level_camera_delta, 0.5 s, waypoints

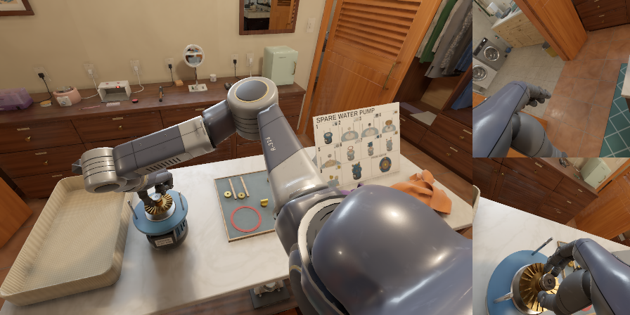R -226 477 407, 0 100 0, 26 0 97, 30, tips 15 24 125, 24 68 125, 6 69 125, -10 39 63, -22 39 57. L -558 344 -106, -1 100 0, 89 1 -45, 96, tips 15 12 123, 21 -106 124, 4 -106 125, -13 -107 122, -28 -104 102. Base. Head -43 40. Camera 660, 0 63 77, 100 0 0

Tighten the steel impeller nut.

R499500500500458500500t500500500i500500500m500500500r500501503l500500503 L500500500 B500500500
